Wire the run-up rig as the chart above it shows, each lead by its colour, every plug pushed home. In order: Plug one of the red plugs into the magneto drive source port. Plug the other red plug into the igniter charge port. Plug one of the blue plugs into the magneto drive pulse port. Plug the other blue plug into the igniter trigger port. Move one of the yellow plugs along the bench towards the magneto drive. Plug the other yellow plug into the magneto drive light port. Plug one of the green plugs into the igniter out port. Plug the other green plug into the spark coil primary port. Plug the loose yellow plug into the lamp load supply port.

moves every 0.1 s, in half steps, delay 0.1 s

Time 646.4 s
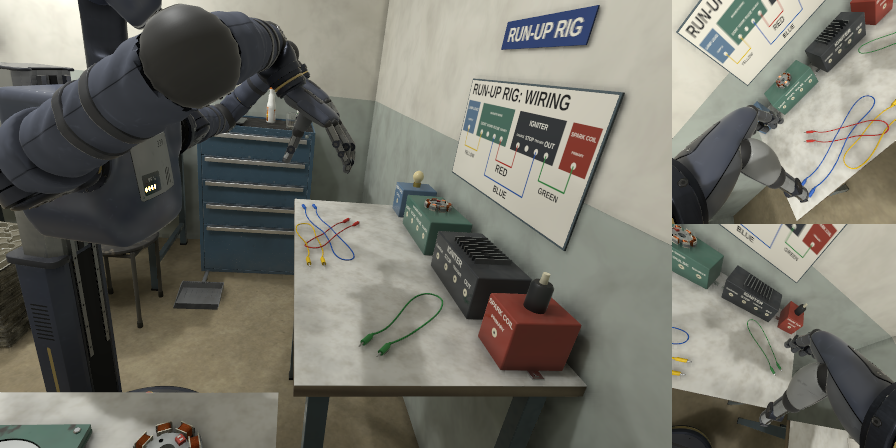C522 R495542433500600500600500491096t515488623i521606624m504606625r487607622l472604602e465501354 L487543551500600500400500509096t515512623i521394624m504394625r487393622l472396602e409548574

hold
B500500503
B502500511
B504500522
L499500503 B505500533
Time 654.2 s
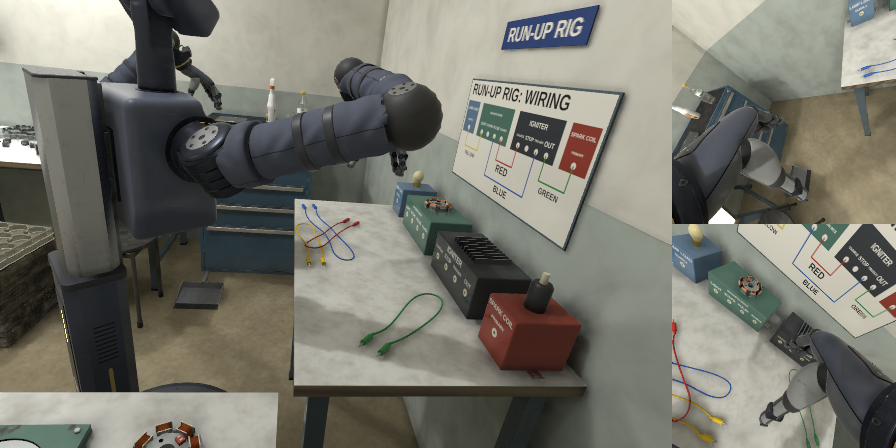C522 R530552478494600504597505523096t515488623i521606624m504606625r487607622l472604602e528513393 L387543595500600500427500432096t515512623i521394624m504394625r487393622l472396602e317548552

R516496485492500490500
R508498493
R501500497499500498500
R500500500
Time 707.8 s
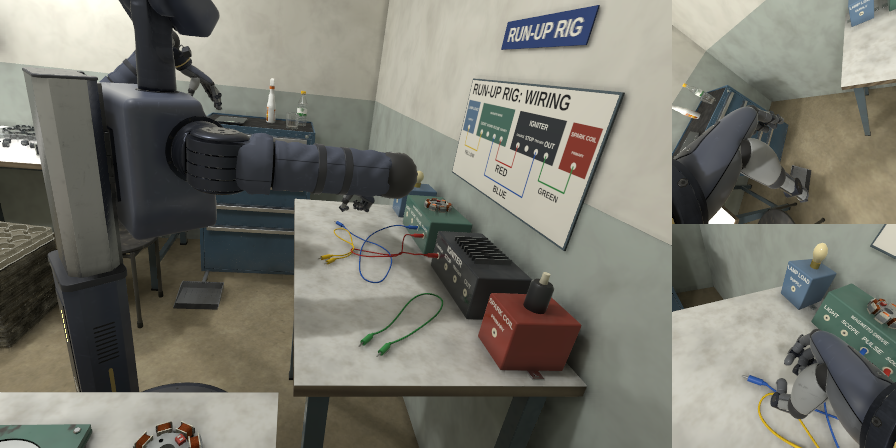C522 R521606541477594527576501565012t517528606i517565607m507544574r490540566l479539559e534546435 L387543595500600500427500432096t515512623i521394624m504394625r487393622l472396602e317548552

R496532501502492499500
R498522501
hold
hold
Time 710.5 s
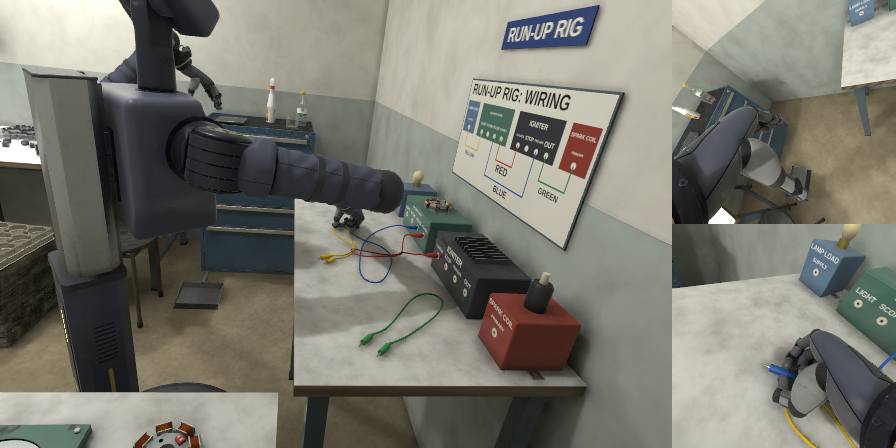C522 R517622546477593527576500565002t517533607i518557608m507544574r490540566l479539559e530556442 L387543595500600500427500432096t515512623i521394624m504394625r487393622l472396602e317548552

Rt502509495i502492495m500500497r500500497l501500497
Rt501512494i502490494
R500496500t501510495m500500497r500500497l501501497
R500488500t501512494i502489494m500500497r500500497
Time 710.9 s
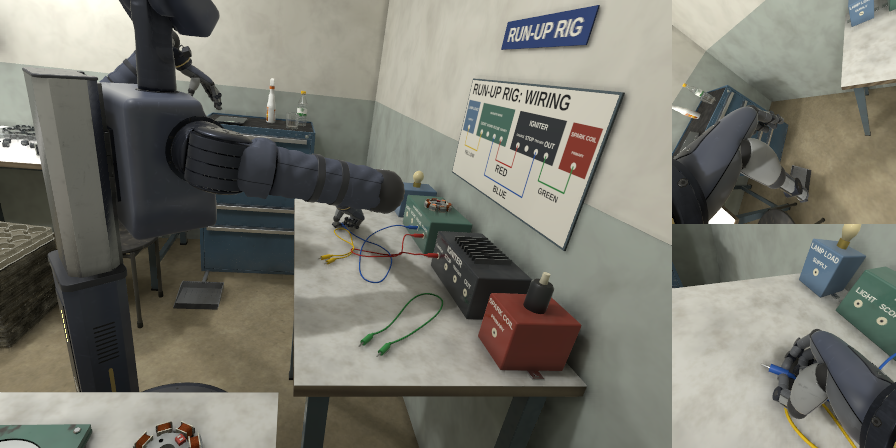C522 R517622546477593527576500565000t518535606i519556607m507544571r490540563l479539557e530556442 L387543595500600500427500432096t515512623i521394624m504394625r487393622l472396602e317548552

R500478500i502488494m500500497r500500497l500500498
R500472500m500500497r500500497l500500498
R500466500m500500497r500500497l500500498
R499462498
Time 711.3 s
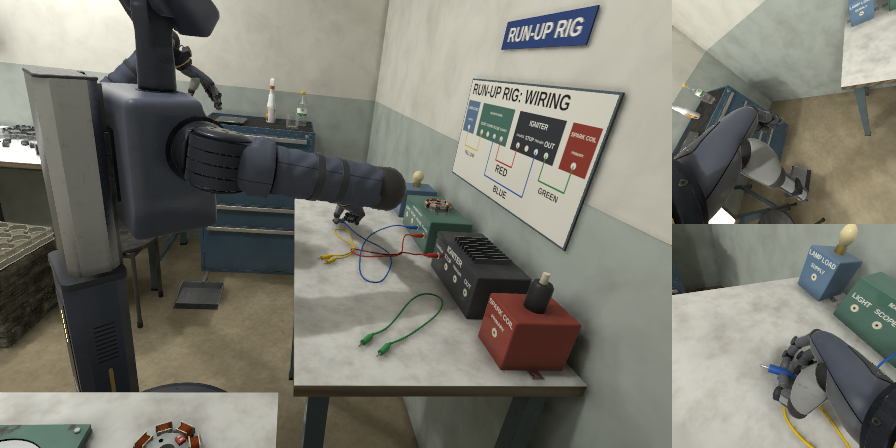C522 R516618546477593527576500565000t518535606i522556608m507544568r490540560l479540554e531554441 L387543595500600500427500432096t515512623i521394624m504394625r487393622l472396602e317548552

R499470498m500500497r500501498l500501498
R500486500
hold
Rt502512493i498488492m500501498r499501499l500501499
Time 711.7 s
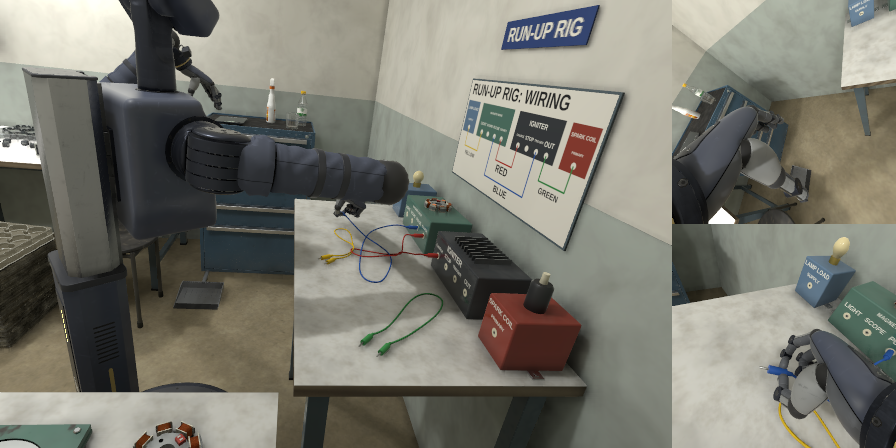C522 R516613546477593527576500565000t517535606i523555608m507544564r490541558l478541552e531551441 L387543595500600500427500432096t515512623i521394624m504394625r487393622l472396602e317548552

hold
Rt503510494i499490493r500501499
Rt503508496i500492495r500501499
hold
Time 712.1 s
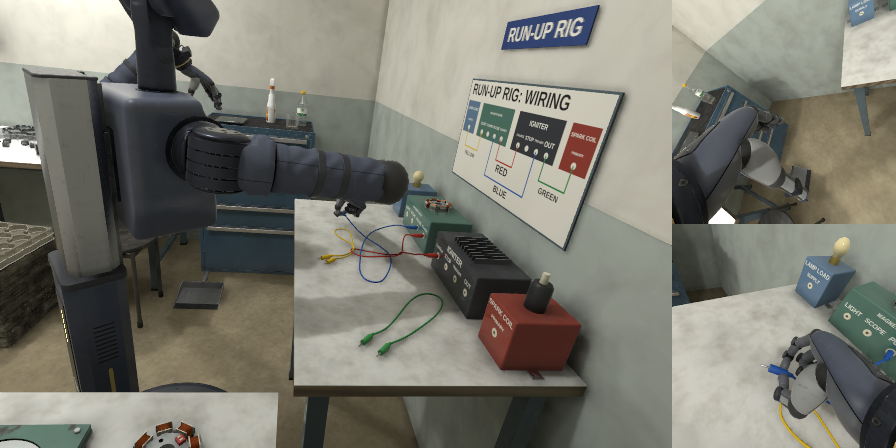C522 R516613546477593527576500565000t517535606i522555608m507545562r490542557l478542551e531551441 L387543595500600500427500432096t515512623i521394624m504394625r487393622l472396602e317548552

Rr500501499
hold
R501496497
R506480487498508501500
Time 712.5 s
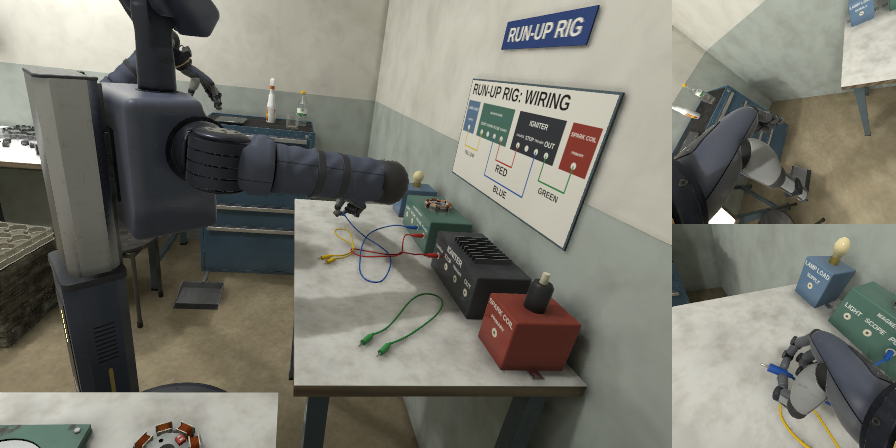C522 R516613546477593527576500565001t518535606i521555608m507545562r490543556l478542551e531551441 L387543595500600500427500432096t515512623i521394624m504394625r487393622l472396602e317548552

R512462476499516503500
R517458466497522503500
R519464456494526502500
R520476452493530503500t502509495i499491494
